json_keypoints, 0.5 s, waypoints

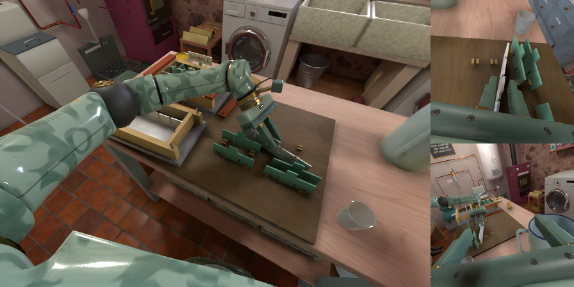R 422 -484 275, 58 80 -13, 81 -59 0, 110. L 483 -81 68, -38 -67 -64, -87 49 0, 20. Base. Camera 155 16 461, 58 13 -81, 22 -97 0
{"right": {"points": [352.5, -580.6, 290.8, 369.7, -446.1, 275.2, 474.9, -522.4, 274.6]}, "left": {"points": [528.5, -0.4, 144.2, 465.7, -71.4, 67.9, 501.0, -91.0, 67.8]}, "base": [0.0, 0.0, 0.000]}

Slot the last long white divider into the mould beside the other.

{"right": {"points": [352.4, -580.4, 290.9, 369.6, -445.9, 275.3, 474.8, -522.2, 274.7]}, "left": {"points": [528.4, -0.4, 148.0, 474.5, -76.2, 71.5, 492.3, -86.2, 71.5]}}
